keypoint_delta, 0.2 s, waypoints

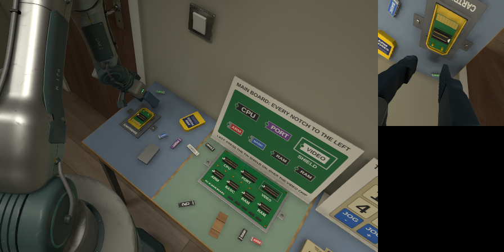R -119 796 653, 30 90 31, -85 10 52, 49. Camera 868, 6 83 56, 100 -7 0

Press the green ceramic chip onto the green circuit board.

R566499553435520529430495491
